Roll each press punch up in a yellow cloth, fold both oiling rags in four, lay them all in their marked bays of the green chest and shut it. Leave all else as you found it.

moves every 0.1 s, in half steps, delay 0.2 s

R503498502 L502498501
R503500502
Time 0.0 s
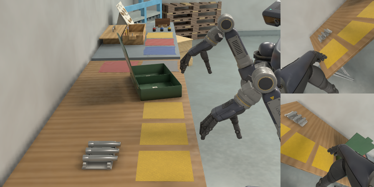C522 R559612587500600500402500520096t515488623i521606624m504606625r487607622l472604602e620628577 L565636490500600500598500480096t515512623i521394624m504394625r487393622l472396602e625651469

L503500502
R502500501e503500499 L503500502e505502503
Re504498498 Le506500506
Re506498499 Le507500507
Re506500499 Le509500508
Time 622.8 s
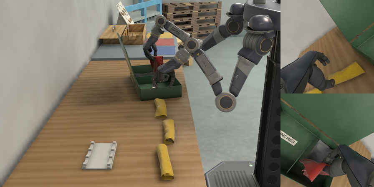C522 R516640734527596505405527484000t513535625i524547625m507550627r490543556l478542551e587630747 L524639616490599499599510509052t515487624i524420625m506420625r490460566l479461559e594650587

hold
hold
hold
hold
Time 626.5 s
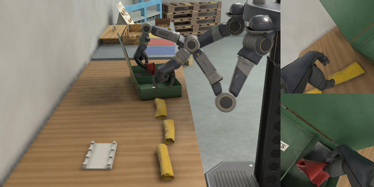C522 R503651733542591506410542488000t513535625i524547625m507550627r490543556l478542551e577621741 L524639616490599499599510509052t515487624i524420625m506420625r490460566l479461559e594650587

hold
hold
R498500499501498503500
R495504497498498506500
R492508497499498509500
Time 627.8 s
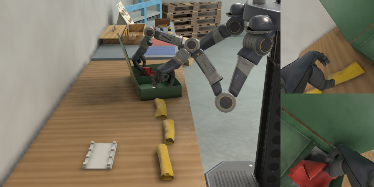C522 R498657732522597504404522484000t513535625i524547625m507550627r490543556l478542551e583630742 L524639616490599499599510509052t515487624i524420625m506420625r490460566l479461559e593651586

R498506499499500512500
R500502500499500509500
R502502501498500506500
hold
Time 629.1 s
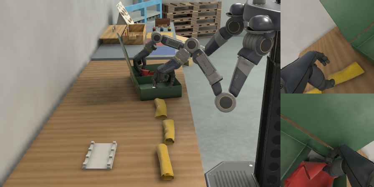C522 R495659731500600500400500495000t513535625i524547625m507550627r490543556l478542551e592640741 L525639616490599499599510509052t515487624i524420625m506420625r490460566l479461559e593651586

R500500500499510509500
hold
hold
hold
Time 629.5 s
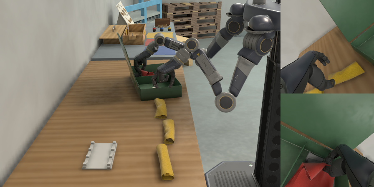C522 R495659731493600500400493503000t513535625i524547625m507550627r490543556l478542551e595643739 L524639616490599499599510509052t515487624i524420625m506420625r490460566l479461559e593651586

R501498498502498508500t506536483i494486493m497483489
R501498498502498516500t504521491i498497498m499494494r499500503l501498502
R503500499501498517500t502502498i500511501m499510499r500498508l501498506
R503500499499498519500t501493500i500518502m499515500r500498506
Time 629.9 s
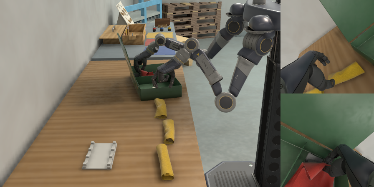C522 R494659731485599500401485502000t514536625i525549625m507552626r490542558l479541552e597645739 L524639616490599499599510509052t515487624i524420625m506420625r490460566l479461559e593651586

R503500499499498519500t501490500i499516500m499514499l500499503
R503500499499498519500t500492500m500507499r500500502l500500502
R503500499501498517500t500497500i499502499r500500502l500500502
R503500499501498517500m500499500r500500502
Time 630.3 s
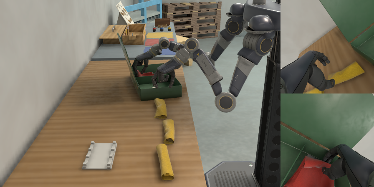C522 R494659731473596500404473500023t515528624i524566625m506566625r490541563l479540557e603650737 L524639616490599499599510509052t515487624i524420625m506420625r490460566l479461559e593651586

Rr500500502l500500501
Rl500500501
Rr500499501
hold
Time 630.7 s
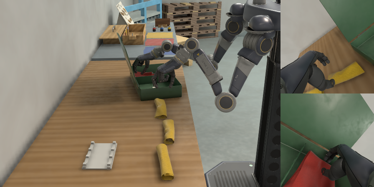C522 R494659731466594500406466499023t515528624i523565625m506565625r490541566l478540559e607652735 L525639616490599499599510509052t515487624i524420625m506420625r490460566l479461559e593651586

hold
Rt500499500i500501500m500502500l501499500
R506492499500498500500t500492500i500509500m500509500 L502502501t500503500i500497500m500497500
R508482498501496498500 L502506501
R512472501501494496500 L500510500501500498500
R515464503501494496500 L500514500499500497500
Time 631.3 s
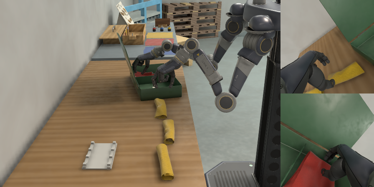C522 R494658731467594499406467498036t515522624i523572625m506572625r490540566l479539559e606651736 L524640616490599499599510509056t515489624i524417625m506418625r490460566l479461559e594651587

R520456506500492493500e486480524 L499516502499500497500
R526452508499490490500e484476530 L501518503
R534454511502488487500 L501522503501500496500
R540456512502488487500 L498526503
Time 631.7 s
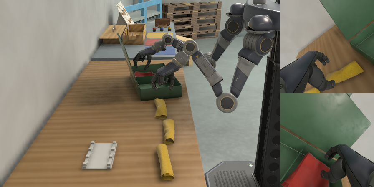C522 R498649732472596498404472492040t515520624i523574625m506574625r490540566l479539559e604648740 L524643617492600499599508509058t515489624i524417625m506417625r490460566l479461559e596652587

R542458516502486487500 L498528503501502496500
R544462520503486485500 L498530503501502496500
R543466522503486485500 L498528503501500496500
R542468528502484487500 L498526503501500496500
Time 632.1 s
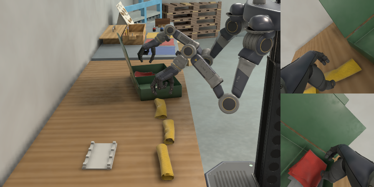C522 R508641736482598497403482482040t515520624i523574625m506574625r490540566l479539559e602643746 L523650618496600500600504508058t515489624i524417625m506417625r490460566l479461559e598653588

R540472534502478489500 L499526502
R541478539503474492500 L499524502501500498500
R536484543501474496500 L499520502502500497500
R532488543499474497500 L501518503
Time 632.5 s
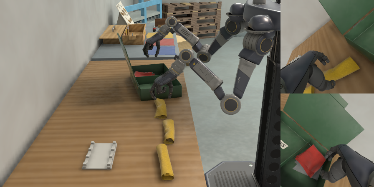C522 R517635743490600498406490466040t515520624i523574625m506574625r490540566l479539559e601638753 L523656618498600500600502508058t515489624i524417625m506417625r490460566l479461559e601655589

R527492539499476497500 L502516501
R524494536501480498500 L501514498
R520494528501484498500 L501512498
R516494523501488498500 L501510498498500499500
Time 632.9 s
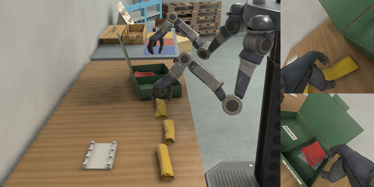C522 R523633752493600496414492450040t515520624i523574625m506574625r490540566l479539559e603635757 L522659619500600501600500508058t515489624i524417625m506417625r490460566l479461559e603656590

R511496517501490498500 L501508498
R509496511501492498500 L503504499
R507498504 L503502499
hold
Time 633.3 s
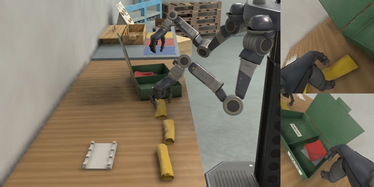C522 R525632756494600496418493443040t515520624i523574625m506574625r490540566l479539559e603633759 L522661619500600500600500508058t515489624i524417625m506417625r490460566l479461559e604656590

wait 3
L502498497
L501498496
hold
hold
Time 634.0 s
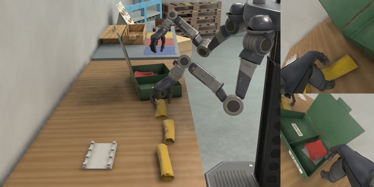C522 R525633757494600496418493443040t515520624i523574625m506574625r490540566l479539559e603633759 L522661619500600500600500508058t515489624i524417625m506417625r490460566l479461559e604656590

hold
L501502498
L503506499
L504510498
L503512499
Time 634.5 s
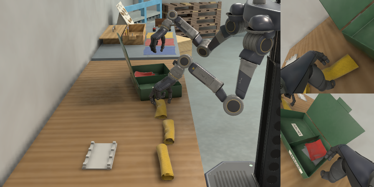C522 R525633757494600496418493443040t515520624i523574625m506574625r490540566l479539559e603633759 L522662619500600500600500508058t515489624i524417625m506417625r490460566l479461559e604656590

L501516498
L501516498
L503516499
L503514499
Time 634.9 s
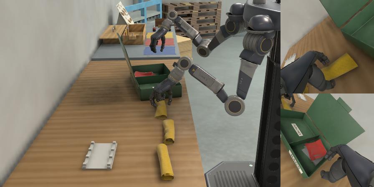C522 R525633757494600496418493443040t515520624i523574625m506574625r490540566l479539559e603633759 L522665618500600500600500508058t515489624i524417625m506417625r490460566l479461559e606657591

L501512498
L502510497
L502506497
L501504498
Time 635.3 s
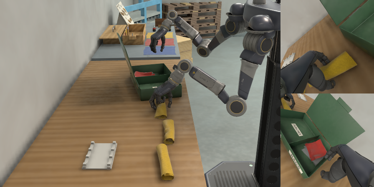C522 R525633757494600496418493443040t515520624i523574625m506574625r490540566l479539559e603633759 L522668619500600500600500508058t515489624i524417625m506417625r490460566l479461559e609658591

hold
hold
hold
Lt500494500i500505500m500505500
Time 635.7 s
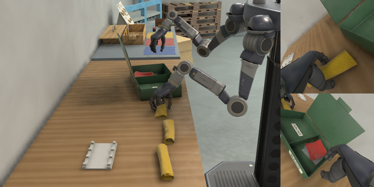C522 R525633757494600496418493443040t515520624i523574625m506574625r490540566l479539559e603633759 L522669618500600500600500508058t515489624i524417625m506417625r490460566l479461559e609658592

hold
Li500505500m500505500
Lt500496500i500505500m500505500
Lt500496500i500505500m500505500
Li500505500m500505500
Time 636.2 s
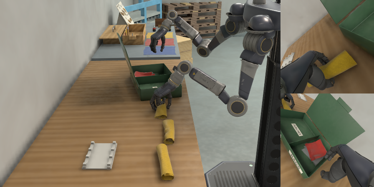C522 R525633757494600496418493443040t515520624i523574625m506574625r490540566l479539559e603633759 L522669618500600500600500508046t515483624i524423625m506423625r490460566l479461559e609658592

Lt500496500i500505500m500505500
R502498497 Lt500496500i500505500m500506500
Lt500496500i500506500m500506500
Lt500496500i500506500m500506499
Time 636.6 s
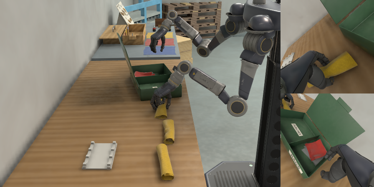C522 R525633757494600496418493443040t515520624i523574625m506574625r490540566l479539559e603633759 L522669618500600500600500508035t515479624i524429626m506428626r490460566l479461559e609658592

Lt500496500i500506500m500506499
Lt500496500i499506500m500506500
Lt500496500i499506500m500505500
Lt500494500i500507500m500506500
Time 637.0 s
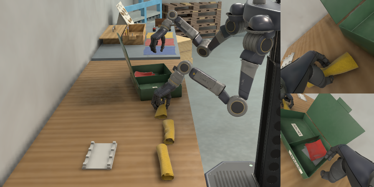C522 R525633756494600496418493443040t515520624i523574625m506574625r490540566l479539559e603633759 L522669618500600500600500508026t515476625i524435626m506434626r490460566l479461559e609658592

Lt500498499i500508499m500507499
Li500509499m500508499
Lt500491498i499507498m500505498
Lt502476495i497511496m499509495r500500498l500500498
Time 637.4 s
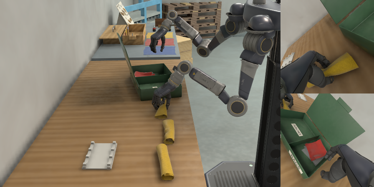C522 R525633756494600496418493443040t515520624i523574625m506574625r490540566l479539559e603633759 L522669618500600500600500508025t515479625i525440627m507438627r490460566l479461559e609658592

Lt504464489i496516493m499514492r500500497
Lt505460485i496519492m499517491r500500497l501500497
Lr500500497
Lr500500497l501499497
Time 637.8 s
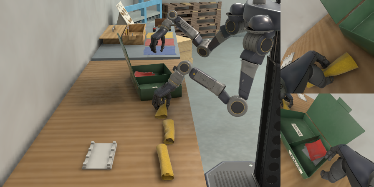C522 R525633756494600496418493443040t515520624i523574625m506574625r490540566l479539559e603633759 L522669619500600500600500508023t514476625i524439626m507438626r490460563l479461557e609658592

Li496521491m498518491r500500497
Lr500500497l500500498
Lt504462485m498519491r500499497l500500498
Ll500500498
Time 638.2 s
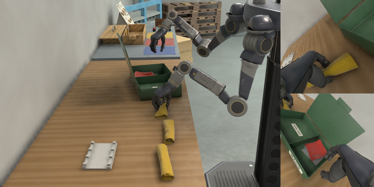C522 R525633756494600496418493443040t515520624i523574625m506574625r490540566l479539559e603633759 L522669619500600500600500508023t515475625i523439627m507437626r490460560l479460554e609658592

Ll500499498
Lr499499499
L503494499r499499499l500499499
L503490499l500499499
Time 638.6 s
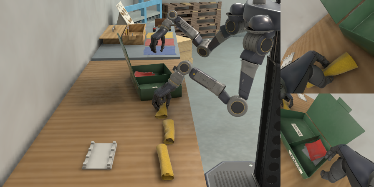C522 R525633756494600496418493443040t515520624i523574625m506574625r490540566l479539559e603633759 L522669618500600500600500508022t514475624i523439626m508437626r490459557l479460552e609658592

L501484498r500499499
L501478498
R503498499 L503476499t504468487i498518493r500499499
L503474499
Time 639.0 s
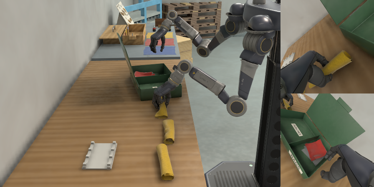C522 R525633756494600496418493443040t515520624i523574625m506574625r490540566l479539559e603633759 L522667619500600500600500508013t514470623i522443625m508440625r490458556l478459551e608658591

L501468498
L501468498t505467487
L503470499e481490489
L503474499m497517492e481490489
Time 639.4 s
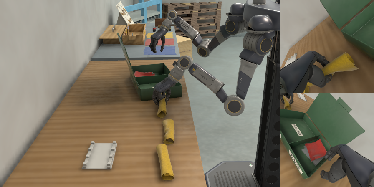C522 R525633756494600496418493443040t515520624i523574625m506574625r490540566l479539559e603633759 L522661619500600500600500508013t513470623i523443625m508440625r490457556l478459551e604656590

L502476497i497518493e481492492
L501478498e484492494
L501480498e486492496
L503484499t506467486m497518491e488496499
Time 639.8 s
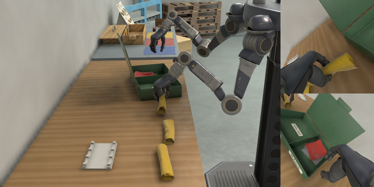C522 R525633756494600496418493443040t515520624i523574625m506574625r490540566l479539559e603633759 L522657618500600500600500508012t512469623i525443625m508440626r490457556l478459551e601655589

Le492498497
hold
hold
hold
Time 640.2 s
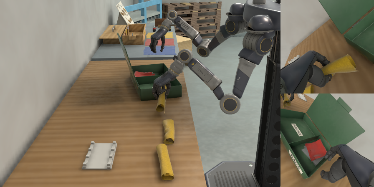C522 R525633756494600496418493443040t515520624i523574625m506574625r490540566l479539559e603633759 L522655619500600500600500508012t512469623i525444625m510440626r490457556l478459551e599654588

hold
hold
L501484503499498502500
L499470509498496503500
L498460513497496505500i495517493
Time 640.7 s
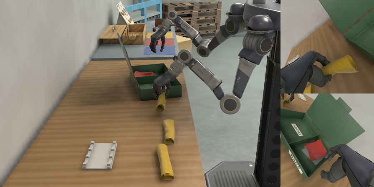C522 R525633756494600496418493443040t515520624i523574625m506574625r490540566l479539559e603633759 L522655619500600500600500508012t511469623i525444625m510440626r490457556l478459551e599654589

L499454516496496507500
L498452521497494508500
L498452525497494508500
L499456531497494505500
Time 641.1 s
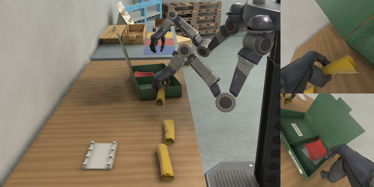C522 R525633756494600496418493443040t515520624i523574625m506574625r490540566l479539559e603633759 L521647622496600498599504512011t511469623i526445625m510440626r490457556l478459551e592650589

L499462538497494505500
L497472544497494505500
L497480548496492502500i494517493
L500486550496492502500
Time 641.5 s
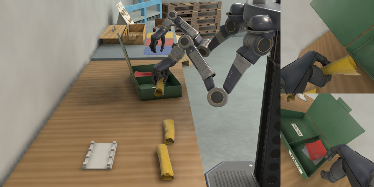C522 R525633756494600496418493443040t515520624i523574625m506574625r490540566l479539559e603633759 L520639629492600495598509516012t511469623i526445625m510440626r490457556l478459551e584645594

L500492550496494502500
L500494550499494502500
L500494550499494502500e477480530
L500494550496494502500e477478530
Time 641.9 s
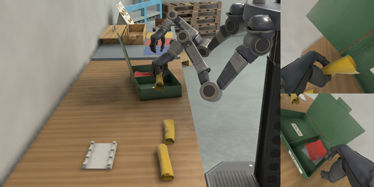C522 R525633757494600496418493443040t515520624i523574625m506574625r490540566l479539559e603633759 L519637641491599492597511521012t511469623i524444626m510441626r490457556l478459551e578641601

L498492549496494502500e479478534
L499494552499494502500e483480539
L500494550499494502500e485480540
L500492550498494503500e487478542
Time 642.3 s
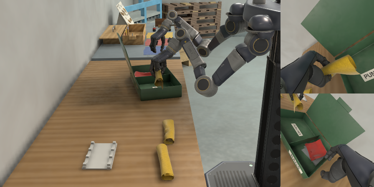C522 R525633757494600496418493443040t515520624i523574625m506574625r490540566l479539559e603633759 L518636652490599490596512526012t511469623i524444626m510441626r490457556l478459551e574637609

L498492549498494503500e488478543
L498494549499494502500e490476544
L500494550499494502500e492474545
L500492550498494503500e493474546
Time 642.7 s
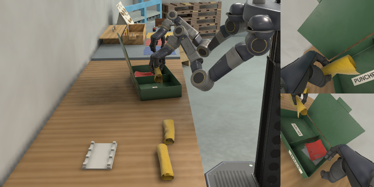C522 R525633757494600496418493443040t515520624i523574625m506574625r490540566l479539559e603633759 L518636664489599488594514530012t511469623i524444626m510441626r490457556l478459551e572632618

L500494550496494502500e496474545
L499502548496492502500e499474545
L500510546498492503500
L500524536
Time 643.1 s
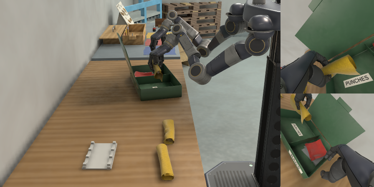C522 R525633757494600496418493443040t515520624i523574625m506574625r490540566l479539559e603633759 L517636675488598485593516534012t511469623i524444626m510441626r490457556l478459551e571627628

L501536524500498500500
L502542511
L502544504t508466486
L503542499
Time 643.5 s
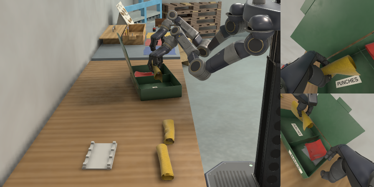C522 R525633757494600496418493443040t515520624i523574625m506574625r490540566l479539559e603633759 L516643683488598484591517537012t511469623i524444626m510441626r490457556l478459551e573627633

L503536499
L504528498
L504522498
L502510497
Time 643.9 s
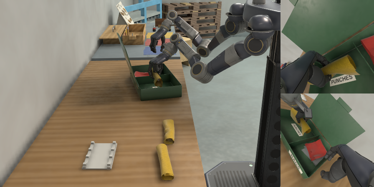C522 R525633757494600496418493443040t515520624i523574625m506574625r490540566l479539559e603633759 L516653683488598484591517537012t511469623i524444626m510441626r490457556l478459551e575631632

hold
hold
L504496498
hold
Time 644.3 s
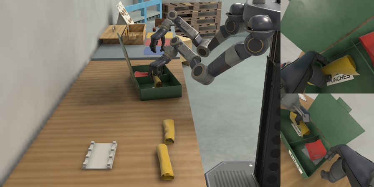C522 R525633757494600496418493443040t515520624i523574625m506574625r490540566l479539559e603633759 L516655683488598484591517537012t511469623i524444626m510441626r490457556l478459551e576632631

hold
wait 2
L501498498
L499500497
L498504499
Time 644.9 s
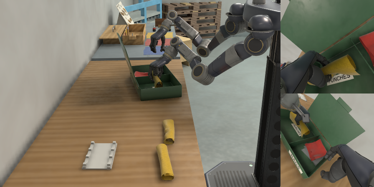C522 R525633757494600496418493443040t515520624i523574625m506574625r490540566l479539559e603633759 L516656683488598484591517537012t511469623i524444626m510441626r490457556l478459551e576632631

L497508498
L499512497
L502516497
L508514498501500498500
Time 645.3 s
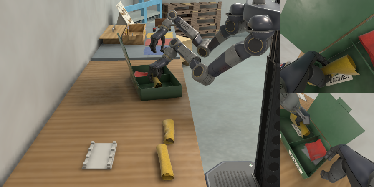C522 R525633757494600496418493443040t515520624i523574625m506574625r490540566l479539559e603633759 L515658683488598484591517537012t511469623i524444626m510441626r490457556l478459551e576633631

L517508499502500497500
L521504502505500496500
L522506500505500496500
L522506500503500495500
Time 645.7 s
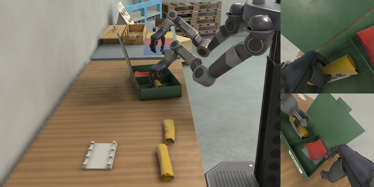C522 R525633757494600496418493443040t515520624i523574625m506574625r490540566l479539559e603633759 L518662684490599486592515538012t511469623i524444626m510441626r490457556l478459551e578635630

L522506500503500492500
L522504503504500491500
L522504503506500492500
L521504502506500492500
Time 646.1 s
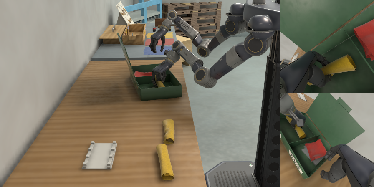C522 R525633757494600496418493443040t515520624i523574625m506574625r490540566l479539559e603633759 L522664684495599489592509538012t511469623i524444626m510441626r490457556l478459551e579637630

L520504499504500491500
L517502499504500491500
L514502500504500493500
L514502500503500495500
